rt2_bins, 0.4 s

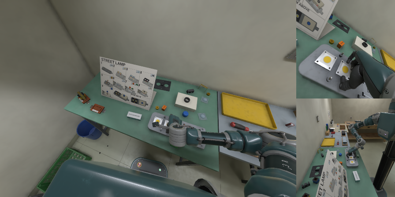R 370 -70 888, 4 9 -100, 99 -15 2, 30, tips 16 16 111, 16 77 111, 6 45 62, -10 42 56, -22 41 51. Base. Camera 123 11 1511, 56 12 -82, 20 -98 0

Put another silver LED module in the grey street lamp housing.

0 128 128 123 128 128 128 216 128 128 128 128 128 128 128 128 128 128 128 128 128 128 128 128 128 128
